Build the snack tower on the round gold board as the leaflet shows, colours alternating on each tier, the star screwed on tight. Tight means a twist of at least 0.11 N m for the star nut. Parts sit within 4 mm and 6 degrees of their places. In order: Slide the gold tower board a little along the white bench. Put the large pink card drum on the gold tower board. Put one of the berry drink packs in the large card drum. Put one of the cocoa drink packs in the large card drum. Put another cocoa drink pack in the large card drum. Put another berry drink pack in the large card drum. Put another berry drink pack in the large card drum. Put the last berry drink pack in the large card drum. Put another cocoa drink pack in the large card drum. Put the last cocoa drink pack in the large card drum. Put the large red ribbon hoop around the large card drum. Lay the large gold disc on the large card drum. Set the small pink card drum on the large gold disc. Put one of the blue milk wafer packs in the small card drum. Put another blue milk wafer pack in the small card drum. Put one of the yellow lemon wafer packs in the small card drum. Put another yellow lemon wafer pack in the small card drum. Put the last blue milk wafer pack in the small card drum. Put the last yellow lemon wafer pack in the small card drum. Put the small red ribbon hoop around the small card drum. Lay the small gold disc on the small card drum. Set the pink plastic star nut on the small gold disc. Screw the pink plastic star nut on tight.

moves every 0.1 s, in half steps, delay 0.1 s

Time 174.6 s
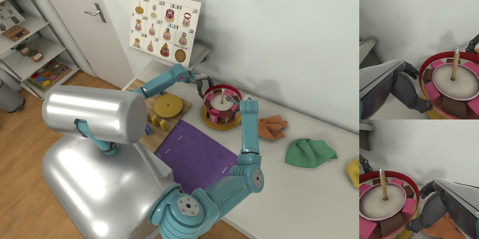C556 R548714406469591527571503571076t511501624i520593625m504592625e533679305 L511714439532591473440497420076t512498624i520407625m504408625e414684406

R495548503 L504548495e498510493
R495560503 L504560495
R495566503 L504568495
R493564502 L504564495
R493550502 L504550495
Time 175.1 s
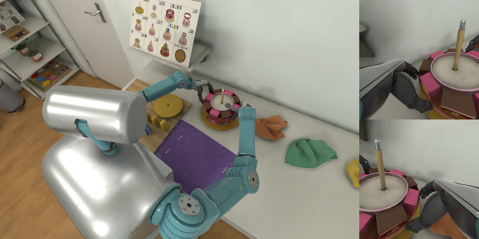C556 R548728407469591528571503571076t511501624i520593625m504592625e529683305 L511728439532591473440497420076t512498624i520407625m504408625e414687404

R495534503 L504534495
R495522503 L504522495
R493514505 L504514495
hold
hold
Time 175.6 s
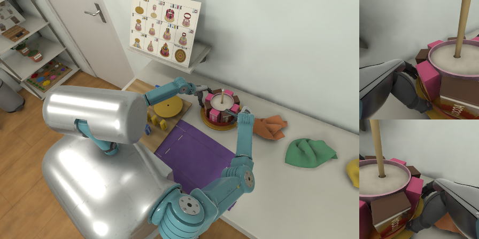C556 R548737407469591528571503570076t512501624i520593625m504592625e527685306 L511737439532591473440497420076t512498624i520407625m504408625e415688402

R503500497i501499500 L496500502t504499501
R510496490t504501500m500501500 L490496510t503500501i501501500
R516480487t503499500i501501500m500502500 L487478513t503502500i501500500m500498500
R513460485t501497500i500502500m500503500 L487456510t501503500i500498500m500497500
R497440472498500499500 L484432500
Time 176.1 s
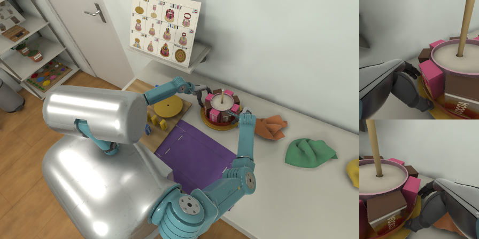C556 R549736405469591528571502571075t515502624i521592625m504592625e528685304 L510736440532591472440497420075t514498625i521408625m504408625e413688403

R479426459497500497500e532500449 L483414486502500501500
R465422448497500497500e532500443 L474414463503500503500i500499500
R458424441496500499500 L466420444503500505500
R454424439494502498500 L462426433503502505500
R454422439495502496500 L462428430503502505500
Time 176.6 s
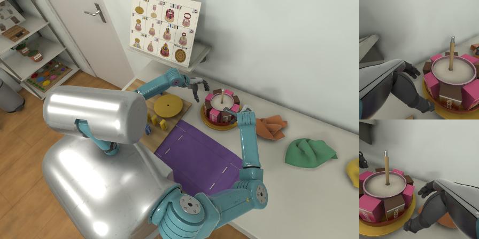C556 R544717394471592527571502570080t515499624i521594625m504594625e535685292 L504715434531592475440498420081t515501624i521406625m504405625e405687406

R454424439495500496500 L461430428e475490511
R456424440494500498500 L459430430503500505500
R456424440494502498500 L461430428503502505500
R456424440 L462430430503502505500
R461432447496500499500 L466436438503502505500
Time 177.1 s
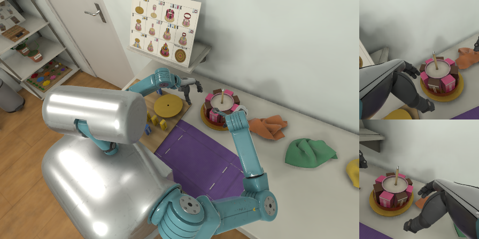C556 R533696378475594524573501569080t515499624i521594625m504594625e540683284 L493696415527594478440499420081t515501624i521406625m504405625e400685409

R467444455494500498500 L471446447
R476460470 L481462463499500504500
R486476483 L488478477499500504500
R494490492 L496490489
hold
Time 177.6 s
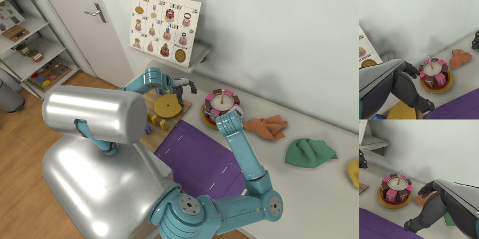C556 R525683367477595522573502568080t515499624i521594625m504594625e542679284 L486683403524595480440499420081t515501624i521406625m504405625e403682410

hold
L500500500
B500501501
B498508510
B495520526
B492533542
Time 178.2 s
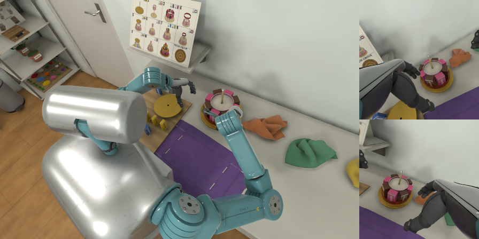C556 R524683368476595522572502569080t515499624i521594625m504594625e541679286 L484683404524595480440498420081t515501624i521406625m504405625e402682411

B489543555
B487547561
B487547561
B489543556
B491534545
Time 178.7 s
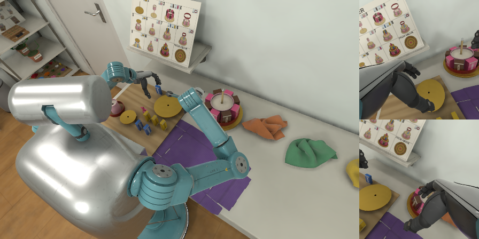C556 R485683397473595516556502582080t515499624i521594625m504594625e520679320 L439683424528595485458498409081t515501624i521406625m504405625e358682413

R503500500 B495522529
B498508512
L507500498502500501500
hold
hold
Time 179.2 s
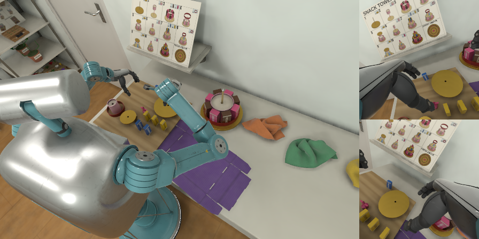C556 R466683407471595513548502588080t515499624i521594625m504594625e508679334 L418683429529595488467499406081t515501624i521406625m504405625e337682411

hold
hold
hold
R504522511t500505500i500496500m500497500 L507522511t500497500i500503500m500503500
R509544523t500507500i500493500m500491500 L512546523t500492500i500509500m500509500
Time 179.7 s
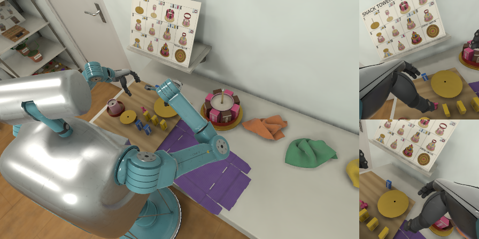C556 R466683407471595514548502587080t515499624i521594625m504594625e508679334 L418683429529595489467499406081t515501624i521406625m504405625e337682411

R516566534t500507500m500489500 L516566534t500498500i500502500m500501500
R519578539501502498500t500507500i500493500m500495500 L521578541t500492500i500505500m500503500
R520586542t500503500i500498500m501500500 L524584543t500497500i500504500m500504500
R520586545t500510500i500493500m500498500 L524588543t500496500i500505500
R520588545t500502500i500498500m500498500 L523588545t500497500i500503500m500505500
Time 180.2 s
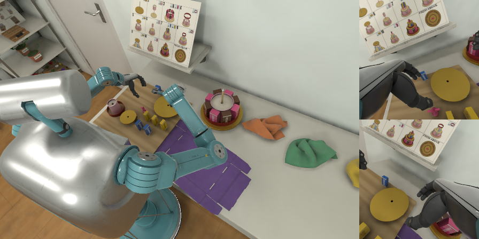C556 R470700416472595514549502587062t515508624i521585625m504586625e506685330 L423700438529595488467498406066t515493624i521413625m504412625e336687407

R520586545501502498500t500507500i500495500m500497500 L523586545501502498500t500493500i500505500m500502500
R518582541t500498500i500502500m500499500 L522582539t500499500i500501500m500502500
R515574536e484510507 L519574534t500496500i500503500m500502500
R511558522501500498500 L511558522t500502500i500499500m500501500
R505538509 L505540509t500501500
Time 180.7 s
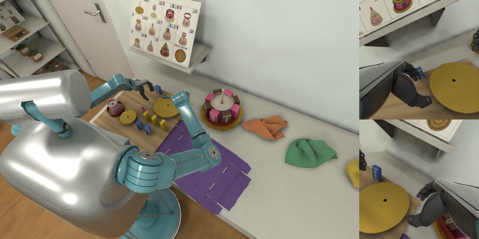C556 R475721426472595513550502587055t515513624i521582625m504583625e500689331 L428721448529595488466498406057t515489625i521418625m504416625e340691403

R499520502 L500520503
L500506500
R500500500
hold
L500500500
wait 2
R499518502 L503516500499500502500
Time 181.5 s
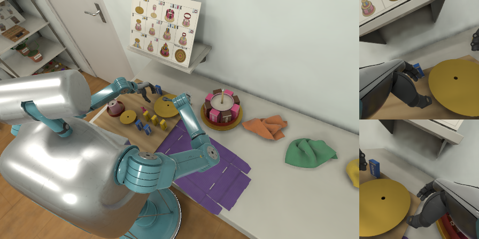C556 R475728429473595514549501587057t515511624i521584625m504583625e499690331 L429728450529595488466499406057t515489625i521417625m504417625e340693402

R499534502 L507534498
R499540502 L507540498e505506494
R499536502 L504536498e501506496
R497532500 L501532498e502506494
R496526502 L504528498
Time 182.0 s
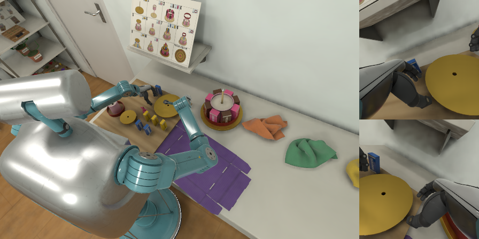C556 R475735429473595514549501587058t515511624i521584625m504583625e497692330 L430735450529595488466498406057t515489625i521417625m504417625e342694401

R492516504 L508516496
R488506505 L511508493
R486500507 L514500493
R488500505 L514500493
R492500504
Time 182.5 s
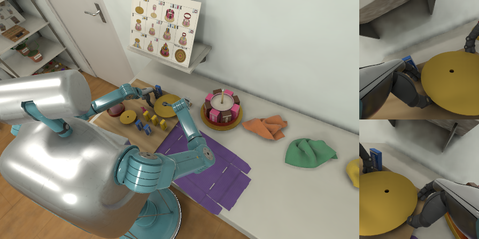C556 R473739430473595514550501587058t515511624i521584625m504583625e495694331 L432739449528595488466498406058t515489624i521417625m504417625e344695399

R493500502499500502500i501499500
L504500498
Rt501499501i501498501 Lt504500500
R494498501 L504498498
R494488501t502499501i501497501 L504488498t505499500i501499500
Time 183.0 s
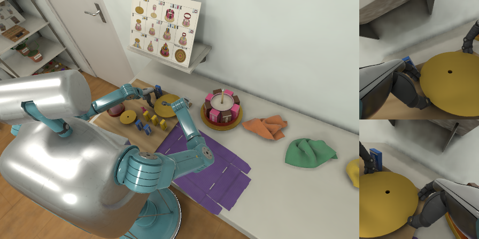C556 R472739430473595514550502586058t514510624i520585625m504583625e494694332 L433739448528595488466498406059t513491624i521417625m504417625e345695399

R494472501i502497500 L504472498
R492450501t502500500i501499500 L500450497t506498500
R483434499t502507500i501496500m500497500 L493432496
R464426493t502515498i500491499m500495499 L474426491t506498500
R443428487t502518497i500488499m500494499e499490517 L453426485t506498500
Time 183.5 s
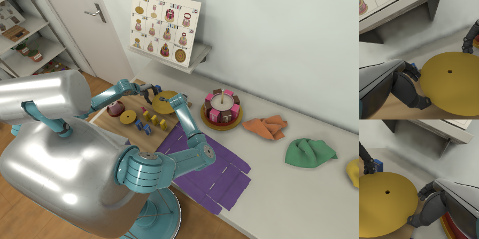C556 R471728430473595514550502586056t514512625i521585626m504582625e496692333 L431728448528595488466498406059t513490624i521416625m504417625e343693401

R429430483t502511498i500490499m500498499e491492524 L438430480t506498501
R423432483t502502500i501495500m500501501 L434430479
R423432483t502496501i501498500m500503501 L434432479t505498501i500501500
R423432483t502495501i501500500m500503501 L434432479e438470509
R423432483t502495501i501500500 L434432479t506498500i500502500
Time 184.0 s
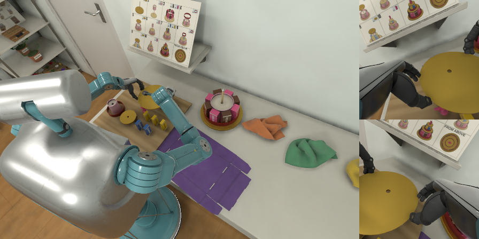C556 R454710425473595514551502586045t513520624i520580625m504580625e493690339 L414710443528595488466499406059t515490625i521416625m504417625e328689403

R424434482t502495500i501501500m500502500e477476546 L436432480
R429436483t502495500e490460549 L438436480
R435442485t502496500i501500500e496452551 L446442481i501501501
R451458488m500501500e498460540 L460458485
R467472493t502498500e497472526 L476474491t505497500
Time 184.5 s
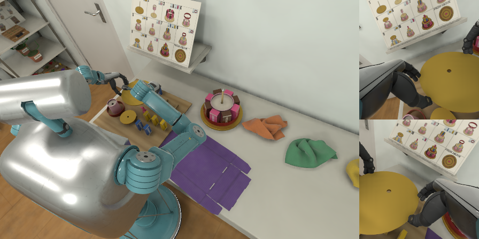C556 R437694421473595514551501586054t514514624i519583625m504582625e488683351 L398694439528595488466499406059t516490625i520416626m504417625e312680403

R478482495i502499500e500480516 L487484494
R484490497t501498500e503484513 L494490495t502498500i501499500
R488494498e502490507 L498494496t500494500i501501500m500502500
L501496498500500500500t500490499i500504499m500503499
Lt501488499i500506499m500503499
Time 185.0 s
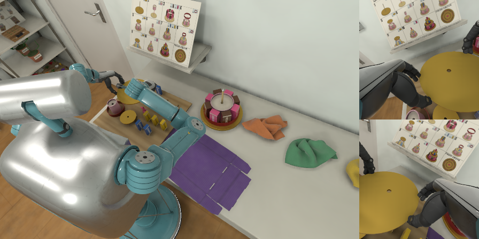C556 R434691420473595514551502586056t514512624i520584625m504583625e488678355 L394691438528595488466498406057t514489625i521415626m504418625e309678403

Lt501492500
Ri501499500 Lt502498500m500499500
Lt502502500i501502500
Lt502503500i501501500m500498501
R496490499502498501500e469524490 L503488497t502503500i501500500e507498498
R496476499e435540478 L503476497e511492493
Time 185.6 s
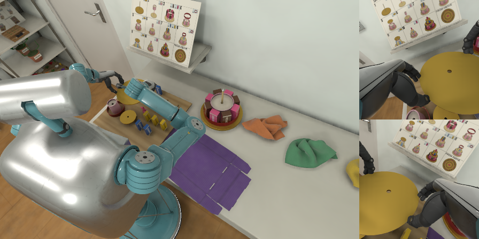C556 R433691420473595514550502586056t514512624i520584625m504583625e488677355 L394691438528595488466498406052t513485624i520419625m504419625e309677403

R496470499e419536472 L503470497t502502500i501499500m500499500e513486490
R496480502e420532475 L503480497t502502500e512492492
R496496502e434530482 L504494498e509504495
Re464520491
R497500500
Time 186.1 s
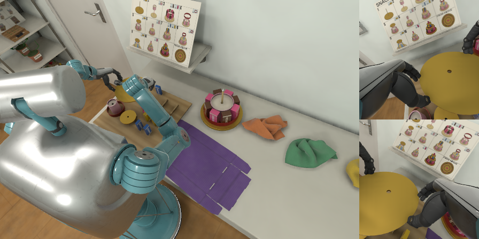C556 R433686420472595514550502586056t514512624i520584625m504583625e471686349 L394686438528595488466498406054t513487624i520419625m504417625e311676401

Lt502502500
hold
B500497499
B500490497
B500480494
